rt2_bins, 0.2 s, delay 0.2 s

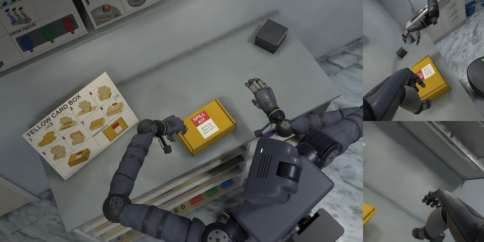R 446 -313 1019, 75 -17 -63, 62 -15 77, 70, tips 15 4 124, 21 89 125, 4 90 125, -13 90 121, -27 88 109. L 504 42 1017, 0 0 -100, 10 99 0, 19, tips 15 -24 125, 15 -71 126, 7 -43 75, -10 -40 66, -21 -39 60. Base. Camera -56 332 2530, 36 -21 -91, -65 -76 -9

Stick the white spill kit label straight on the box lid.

0 127 129 129 128 128 128 70 128 128 128 128 128 128 128 128 128 128 128 128 128 128 128 128 128 127 128 128 128 205 128 128 128 128 128 128 128 128 128 128 128 128 128 128 128 128 128 128
